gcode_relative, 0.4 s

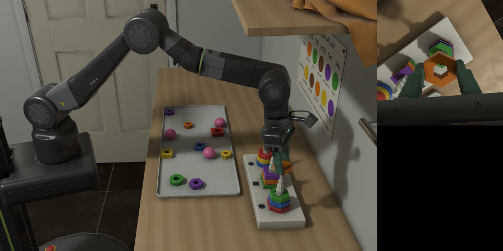R 645 -449 975, 12 -12 -99, -73 -69 -1, 44. Base. Camera 154 -1232 1619, 25 83 -50, 95 -30 -3

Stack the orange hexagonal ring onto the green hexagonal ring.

G91 G1 X0.5 Y0.3 Z-45.8 A0.0 B0.0 C0.0 S30.9
